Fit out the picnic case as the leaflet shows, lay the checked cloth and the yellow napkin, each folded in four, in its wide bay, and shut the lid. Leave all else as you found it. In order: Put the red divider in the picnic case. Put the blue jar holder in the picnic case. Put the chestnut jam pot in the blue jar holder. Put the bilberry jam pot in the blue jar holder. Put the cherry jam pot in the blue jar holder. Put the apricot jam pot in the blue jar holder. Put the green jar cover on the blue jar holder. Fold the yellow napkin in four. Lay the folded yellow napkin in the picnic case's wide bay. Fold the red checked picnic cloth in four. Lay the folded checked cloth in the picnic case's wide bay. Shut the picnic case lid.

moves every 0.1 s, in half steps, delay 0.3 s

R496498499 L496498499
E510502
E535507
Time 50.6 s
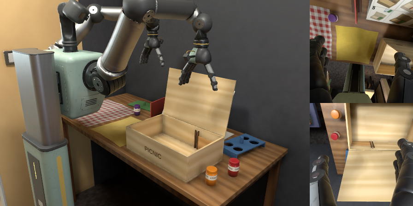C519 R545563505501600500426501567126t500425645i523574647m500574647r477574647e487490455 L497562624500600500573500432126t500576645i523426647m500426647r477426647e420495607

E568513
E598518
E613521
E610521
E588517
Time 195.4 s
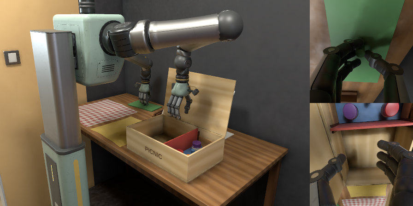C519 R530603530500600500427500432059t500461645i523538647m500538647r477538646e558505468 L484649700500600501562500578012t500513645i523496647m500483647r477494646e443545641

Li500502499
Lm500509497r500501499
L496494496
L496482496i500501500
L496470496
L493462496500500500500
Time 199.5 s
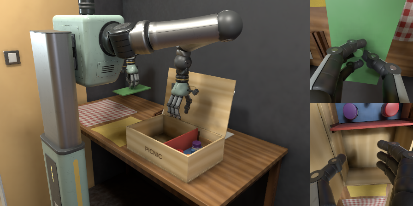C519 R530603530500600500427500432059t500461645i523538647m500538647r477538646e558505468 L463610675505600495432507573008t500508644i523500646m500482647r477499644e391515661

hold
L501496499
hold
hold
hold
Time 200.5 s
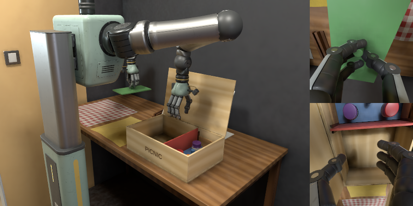C519 R531603528500600499427500432059t500461645i523538647m500538647r477538646e559505466 L464610673505600494432508573007t500508644i523501645m500483647r477500643e392515659

B484449501
B482442501
B481439501
Li500499501 B481439501
B482441501
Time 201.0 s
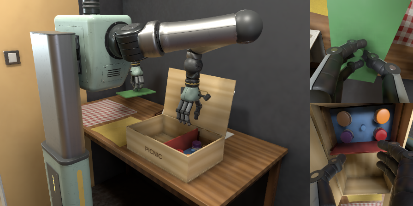C519 R543603502500600500427500431059t500461645i523538647m500538647r477538646e570506443 L476609647505600495431507572007t500508644i523501645m500483647r477500643e403515636

B483444501
B484450501
B487459501
B490469501
B493479500
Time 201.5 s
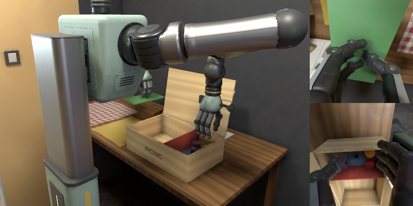C519 R557604474500600500428500431059t500461645i523538647m500538647r477538646e585505415 L489609618505600495431507572007t500508644i523501646m500483647r477500643e417515607

B497491500
hold
hold
hold
hold
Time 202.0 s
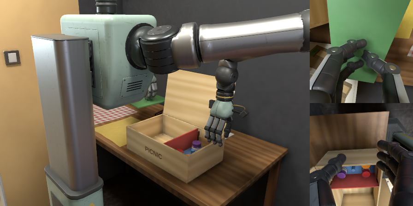C519 R560603468500600500428500431059t500461645i523538647m500538647r477538646e589505406 L492610612505600495431507572007t500508644i523501646m500483647r477500643e421515597

hold
hold
hold
hold
L477490481e483488498
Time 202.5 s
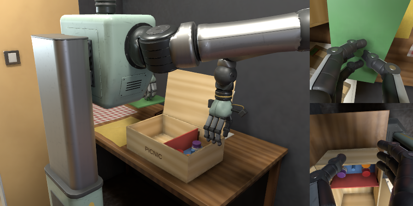C519 R560603467500600500428500431059t500461645i523538647m500538647r477538646e589505406 L492609612505600495431507572007t500508644i523501646m500483647r477500643e421515598

L455478458e452478496
L438468437500498500500e433484492
L435466423e430482490
L449470406499498501500e453480489
L471476393e476482494
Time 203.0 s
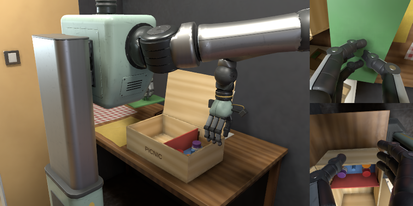C519 R560603468500600500428500431059t500461645i523538647m500538647r477538646e589505406 L484606604505600495431507572007t500508644i523501646m500483647r477500643e411512596

L509486391499498501500
L543494392
L566504397497498503500
L576506404497498500500e618492506
L579508407497498500500e620494500
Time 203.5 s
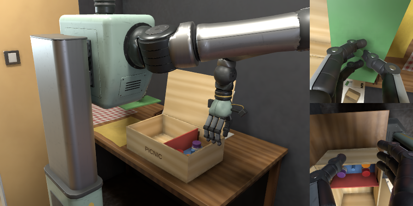C519 R560603467500600500428500431059t500461645i523538647m500538647r477538646e589505406 L481601577505600495429507571007t500508644i523501646m500483647r477500643e410509596

L579508407e626500491
L578508408499498499500e625504480
L579506410e619504472
L578508408
L576508410500498500500
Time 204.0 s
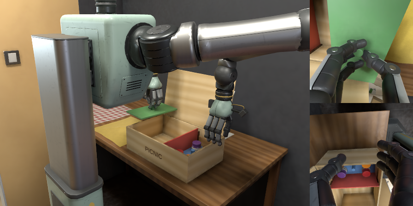C519 R560603467500600500428500431059t500461645i523538647m500538647r477538646e589505406 L502604551503600494428507569007t500508644i523501646m500483647r477500643e443508595

L578508411
L578508411499498499500e604512436
L576508410e595510430
L575506411499498499500e587512428
L571506416e578514425
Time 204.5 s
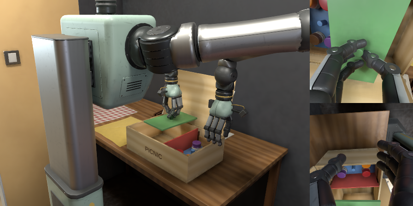C519 R560603467500600500428500431059t500461645i523538647m500538647r477538646e589505406 L524607527503600494427506568007t500508644i523501646m500483647r477500643e475511581

L563508424e565514427
L542524446
L524532471
L508520491
L499506499
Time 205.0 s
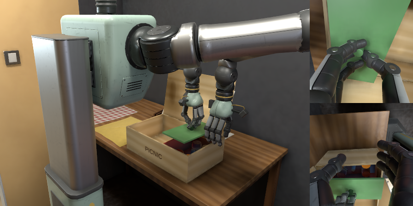C519 R560604467500600500428500431059t500461645i523538647m500538647r477538646e589506406 L543611505502600493426506567007t500508644i523501646m500483647r477500643e494515562

hold
hold
L497496500500498500500
hold
L496500499500500500500
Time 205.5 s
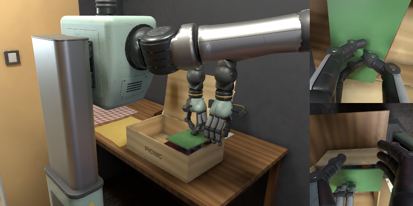C519 R560603467500600500428500431059t500461645i523538647m500538647r477538646e589506406 L544614504503600493426507567007t500508644i523501646m500483647r477500643e495517560

L494504497t500491496i500498501m500517493
L493506496
L493508496501500501500
L494508497
L496508499
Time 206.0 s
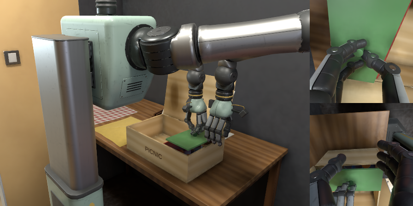C519 R560603467500600500428500431059t500461645i523538647m500538647r477538646e589506406 L544615504503600493426507567007t500508644i523500646m500483647r477500643e496518560

L496510502
L496510502
L500506503
L502502504
L501504501503500497500
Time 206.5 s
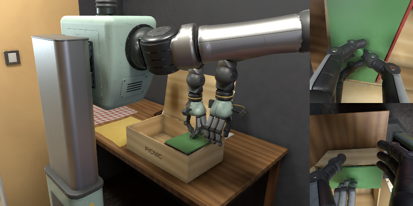C519 R560603467500600500428500431059t500461645i523538647m500538647r477538646e589506406 L543618503502600494426506567007t500508644i523500646m500483647r477500643e496520559

L501506496504500496500
L498506493503500494500
L497506494
L497508497501500499500
L499508499
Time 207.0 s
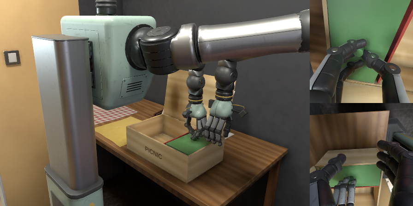C519 R560603467500600500428500431059t500461645i523538647m500538647r477538646e589506406 L544620503505600496426507567007t500508644i523501646m500483647r477500643e497520558

L497510497
L496510499
L497508500
L497508500
L497506500
